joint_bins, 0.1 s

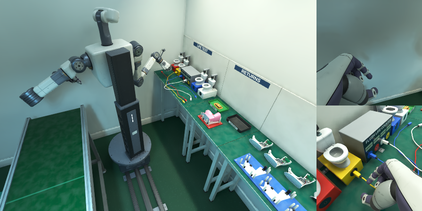R joints 11 1 70 118 -45 -92 104, 154 -659 84, 21 -60 -78, -98 -10 -18, 12, tips 15 28 124, 15 66 126, 7 43 74, -9 40 66, -21 39 60. L joints -9 69 -12 131 67 -39 41, 400 202 125, -10 -56 -82, -98 17 0, 12, tips 15 -28 124, 15 -65 125, 6 -44 74, -10 -40 66, -22 -39 59. Torso joints 723. Base. Camera -1088 403 894, 63 -46 -63, -60 -80 -2

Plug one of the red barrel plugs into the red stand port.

111 127 121 135 147 132 120 32 128 128 128 128 128 128 128 128 128 128 128 128 128 128 128 128 128 128 128 127 128 129 31 128 128 128 128 128 128 128 128 128 128 128 128 128 128 128 128 128 128 128
